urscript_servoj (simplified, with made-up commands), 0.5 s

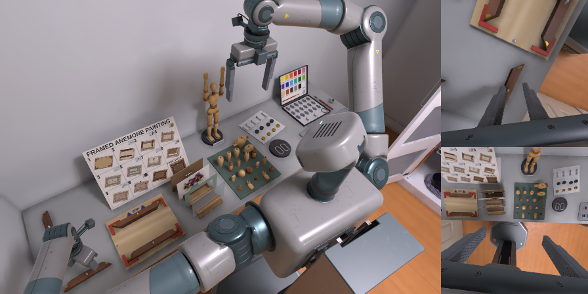R joints 138 18 -93 94 -43 98 -101, 442 -21 600, 0 0 -100, 0 -100 0, 128. L joints 64 99 -89 108 86 -65 -41, 348 649 94, 0 0 -100, -77 -63 0, 38. Torso joints 695. Base. Camera -119 407 1132, 55 -34 -76, -47 -88 5
right: servoj([2.4061, 0.3190, -1.6199, 1.6480, -0.7591, 1.7149, -1.7708])
right: rq_move(0)
left: servoj([1.1179, 1.7302, -1.5488, 1.8872, 1.5014, -1.1400, -0.7101])
left: rq_move(179)
set_torso([0.695])
set_base([0.000, 0.000, 0.0000])

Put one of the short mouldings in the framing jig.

left: servoj([1.0752, 1.7036, -1.5721, 1.7728, 1.5309, -1.0707, -1.2513])
set_base([0.000, 0.000, 0.0004])
